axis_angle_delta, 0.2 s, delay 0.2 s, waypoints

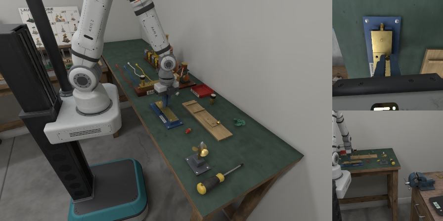R 398 -50 925, 0 0 -100, 95 30 0, 10. Camera 199 -725 1426, 23 76 -61, 96 -27 3

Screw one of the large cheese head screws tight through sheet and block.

position: 0.0 0.0 0.0; rotation: 0.01 0.00 -1.00 55.1; gripper: 0.0
